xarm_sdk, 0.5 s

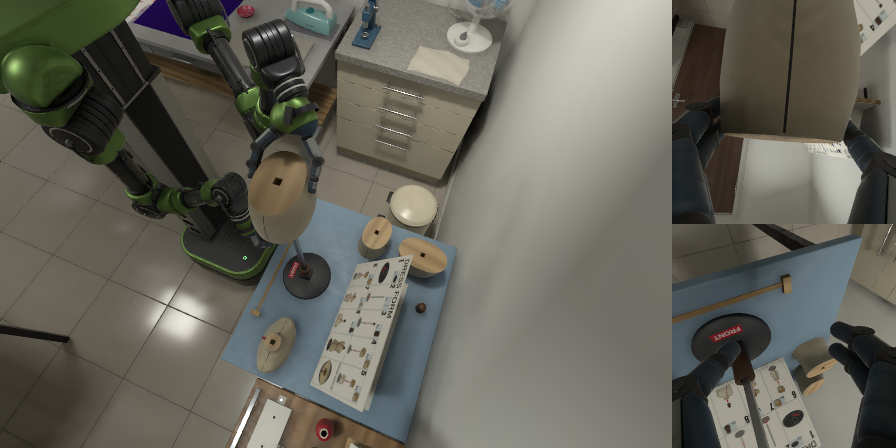R 449 -150 908, 43 35 -83, -2 92 38, 88, tips 0 -53 146, 12 52 146, -12 52 147. L 572 -198 1362, 8 -75 -66, 99 10 0, 103, tips 0 60 146, 12 -61 147, -12 -59 147. Base. Camera 804 -492 1921, -16 39 -91, 92 39 1
right.set_servo_cartesian([448.6, -150.0, 908.0, 155.3, 23.8, 170.5])
right.set_gripper_position(594)
right.move_thumb(0.0, -53.0, 145.5)
right.move_index(11.5, 52.3, 146.4)
right.move_middle(-11.5, 52.3, 146.7)
left.set_servo_cartesian([571.9, -198.1, 1362.1, -180.0, 48.8, 95.9])
left.set_gripper_position(694)
left.move_thumb(0.0, 60.2, 145.6)
left.move_index(11.5, -60.7, 146.7)
left.move_middle(-11.5, -59.2, 147.1)
base.move(0.0, 0.0, 0.0)

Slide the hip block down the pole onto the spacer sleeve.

right.set_servo_cartesian([448.6, -149.9, 908.1, 155.4, 23.8, 170.6])
right.set_gripper_position(598)
right.move_thumb(0.0, -53.2, 145.5)
right.move_index(11.5, 51.9, 146.1)
right.move_middle(-11.5, 52.0, 146.4)
left.set_servo_cartesian([577.4, -196.0, 1288.1, -179.6, 49.5, 96.1])
left.set_gripper_position(596)
left.move_thumb(0.0, 33.4, 146.2)
left.move_index(11.5, -37.2, 147.8)
left.move_middle(-11.5, -36.8, 148.1)
base.move(0.0, -0.1, 0.0)
